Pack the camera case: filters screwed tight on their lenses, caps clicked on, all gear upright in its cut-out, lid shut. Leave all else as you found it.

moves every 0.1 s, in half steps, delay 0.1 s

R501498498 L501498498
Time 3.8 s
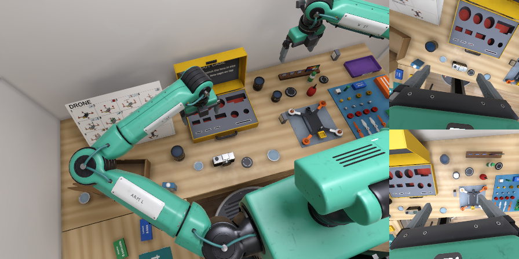C566 R584683406500600500593500536110e670642371 L492693346500600500593500536110e419652290

L502502492500488500500
L503506484500472500500
L506508478500444500500
L507508477500412500500
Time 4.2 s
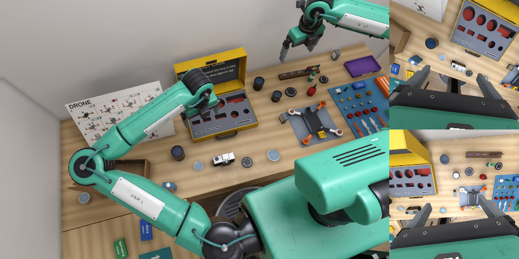C566 R584683406500600500593500536110e670642371 L493694344500600499587500549110e419652290

L506508478500394500500e497482488
L505508480502388501500
L504506482502388501500
L503506484500388500500
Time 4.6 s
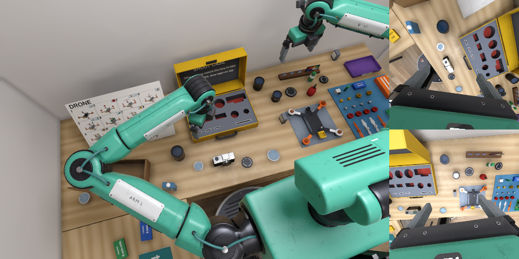C566 R584683406500600500593500536110e670642371 L494697340500600500530500595110e418649287

R499498497 L503506484501388498500e500486491
L503506484501388498500e501480489
L503504484500386500500e502482492
L506506483500388500500e501486494
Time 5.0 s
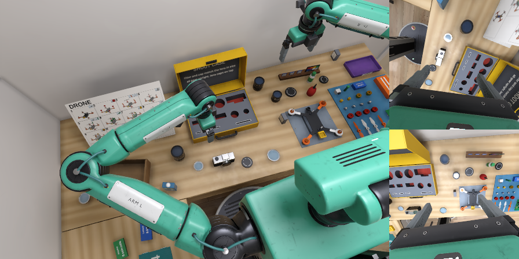C566 R584683406500600500593500536110e670642371 L494698337500600500451500587110e418646285

L506506483500388500500e502482492
L504506482500388500500
L505506480500392500500
L506508478500398500500
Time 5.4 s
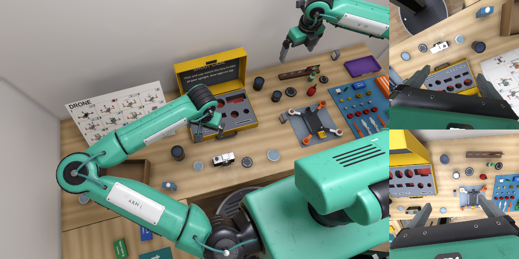C566 R584683406500600500593500536110e669642371 L495700334500600500403500524110e418642283

L505508480500418500500e501488494
L505508480500448500500e501490494
L504504487500474500500
L502502492500490500500
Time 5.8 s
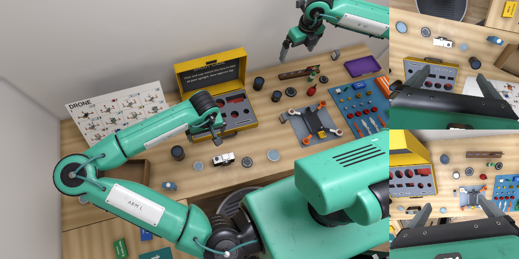C566 R584683406500600500593500536110e669642371 L496702330500600499404500473110e418640281

hold
hold
L501498498
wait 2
L502496496
hold
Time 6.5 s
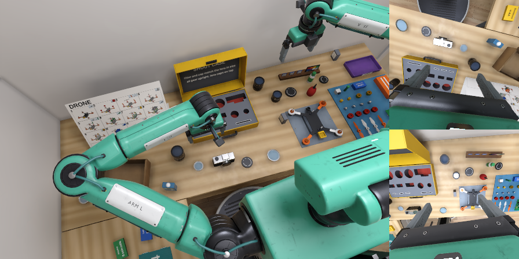C566 R584683406500600500593500536110e669642371 L497702330500600499404500471110e418640281

hold
L504502497502500501469
L519512498
L538528499
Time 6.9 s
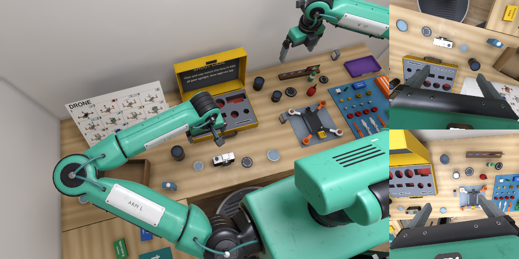C566 R584683406500600500593500536110e669642371 L497702330500600500404500471102e418640281

L569550500
L592566502500498500500
L606574502e570516613
L608576501501498498500e580522611
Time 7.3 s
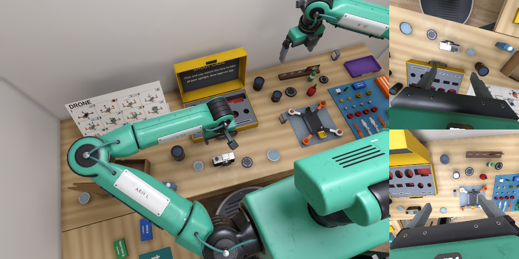C566 R584683406500600500593500536110e669642371 L510711330500600500404499471079e426641295

L608576501501496498500e590526608
L606576502
L604576501501496498500
L604576501501496498500
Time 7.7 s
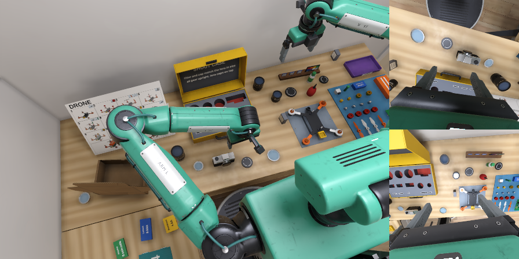C566 R584683406500600500593500536110e669642371 L532728331500600499405500469079e445646318

L606576502501496498500
L604578501503496499500
L602580500503496499500e610558553
L598582500
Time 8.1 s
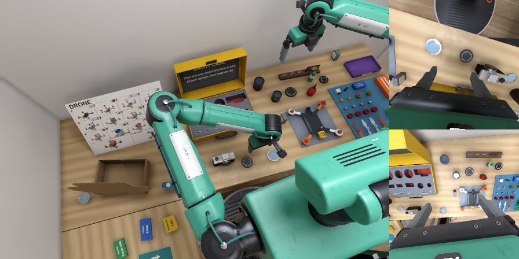C566 R584683406500600500593500536110e669642371 L554744332500600500406500466079e467658335

L583582502
L566580501
L536564499
L512544499
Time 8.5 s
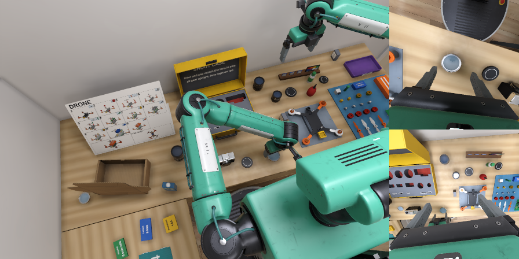C566 R584683406500600500593500536110e669642371 L573762332500600500406500465079e488671341

L498522499
L498506499500498500500
hold
hold
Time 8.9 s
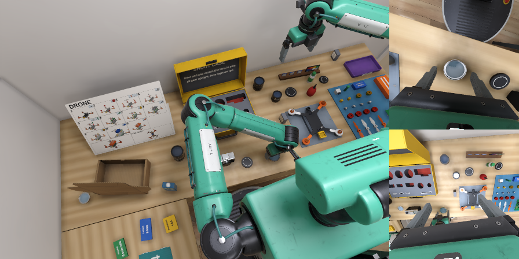C566 R584683406500600500593500536110e669642371 L574768332500600500406500465079e490675342

hold
hold
L496498498
L495498497
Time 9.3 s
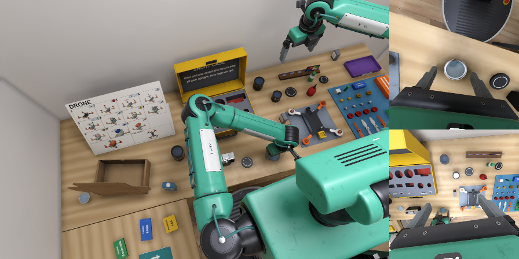C566 R584683406500600500593500536110e669642371 L574768332500600500407500464079e490675342

hold
hold
hold
L499508497
L499516497
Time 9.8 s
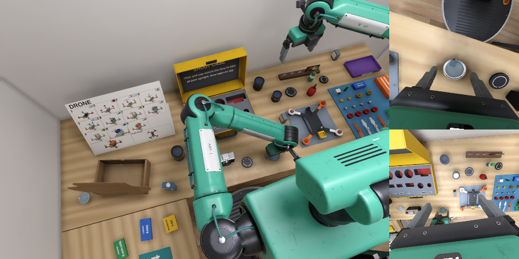C566 R584683406500600500593500536110e669642371 L574768332500600500407500464079e490675342

L497520496
L496518498
L498514499
L499510497
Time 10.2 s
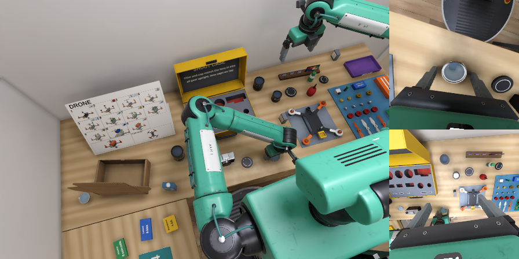C566 R584683406500600500593500536110e669642371 L573772332500600500407500464079e490678342

hold
hold
L499498497500500500460
L499498497500500500460
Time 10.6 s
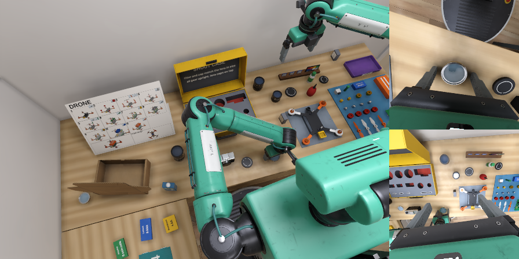C566 R584683406500600500593500536110e669642371 L574773332500600500407500464079e490679341

L498498499501500498460
L498498499501500498460
L499498497500500500490
L501498498500500500490
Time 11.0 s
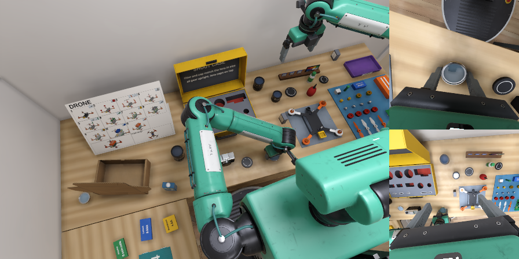C566 R584683406500600500593500536110e669642371 L573773332501600500407501464058e490679341

L501498498500500500490
hold
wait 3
L497478496
L490454497500498500500e487464500
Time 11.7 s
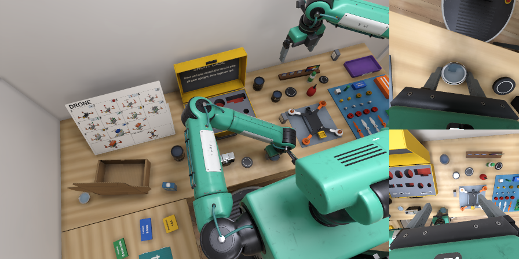C566 R584683406500600500593500536110e669642371 L574773332500600500407500464058e490679341

L465428499500490500500
L438416499500480500500
L407424500500466500500
L387442499500454500500
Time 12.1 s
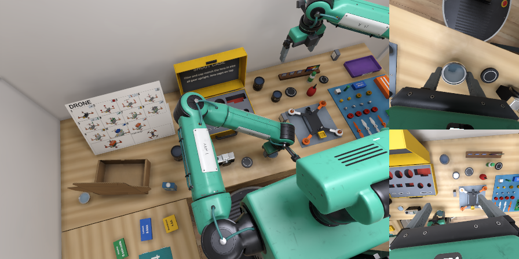C566 R584683406500600500593500536110e669642371 L567760332501600500409500458058e481669340

L376462500500444500500e377466447
L372474498500436500500e376472436
L371482500499430502500e380482427
L371484500499424502500e381486416
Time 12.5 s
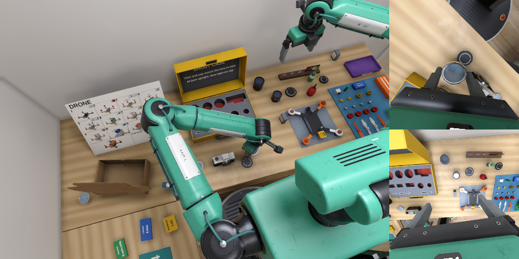C566 R584683406500600500593500536110e669642371 L542751333501600500433501426058e456661329

L369484499500422500500e390488405
L369484499500422500500e395490396
L369486499500422500500e404492390
L369486499499426502500e418494389
